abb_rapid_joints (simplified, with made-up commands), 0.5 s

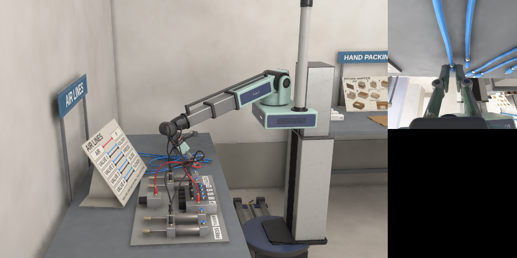R joints -29 76 127 127 11 -110 19, 528 311 854, -57 -11 -82, 19 -98 0, 11. Torso joints 717. Base. Camera 632 2211 1591, -5 -96 -28, -100 6 -1
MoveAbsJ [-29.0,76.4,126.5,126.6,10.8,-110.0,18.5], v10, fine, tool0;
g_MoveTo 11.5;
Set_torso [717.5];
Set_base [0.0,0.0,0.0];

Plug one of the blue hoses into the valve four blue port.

MoveAbsJ [-29.4,76.2,120.7,120.8,11.1,-109.9,18.9], v50, fine, tool0;
g_MoveTo 0.0;
Set_base [0.0,-0.1,0.0];
